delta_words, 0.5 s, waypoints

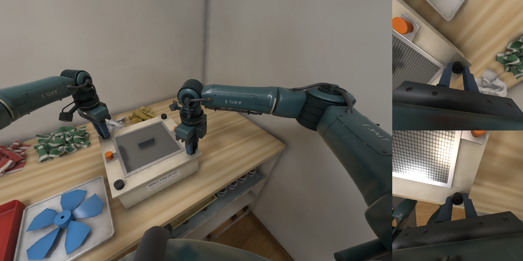R -13 401 375, 0 100 0, 53 0 85, 26. L -356 397 451, 0 100 0, -87 0 49, 26. Base. Camera 532, 0 65 76, 100 0 0

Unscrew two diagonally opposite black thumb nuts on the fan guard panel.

R away 1 ccw 1 open 15 L down 1 near 1 ccw 1 open 10 B500500500
